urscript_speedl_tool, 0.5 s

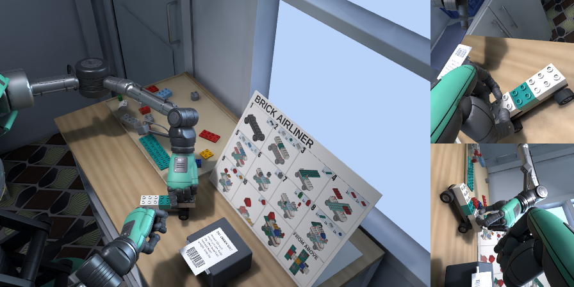R -117 754 509, 59 71 38, -19 -34 92, 0, tips 21 44 80, 17 48 125, 6 44 75, -10 40 66, -22 39 60. L -99 834 660, -1 100 0, 3 0 100, 8, tips 18 -31 107, 18 -62 108, 7 -44 63, -10 -43 56, -22 -42 51. Base. Camera 1717, 0 69 72, 100 0 0

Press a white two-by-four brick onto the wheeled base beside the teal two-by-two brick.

speedl(in_tool([0.000, 0.000, 0.000, 0.00, 0.00, 0.00]), a=5) # right
rq_move(255) # right
set_thumb([0.000, 0.000, 0.000]) # right
set_index([0.000, 0.000, 0.000]) # right
set_middle([0.000, 0.000, 0.000]) # right
set_ring([0.000, 0.000, 0.000]) # right
set_little([0.000, 0.000, 0.000]) # right
speedl(in_tool([-0.001, 0.000, 0.006, 0.00, 0.00, 0.00]), a=5) # left
rq_move(255) # left
set_thumb([0.000, 0.000, 0.000]) # left
set_index([0.000, 0.000, 0.000]) # left
set_middle([0.000, 0.000, 0.000]) # left
set_ring([0.000, 0.000, 0.000]) # left
set_little([0.000, 0.000, 0.000]) # left
set_base([0.000, 0.000, 0.000])
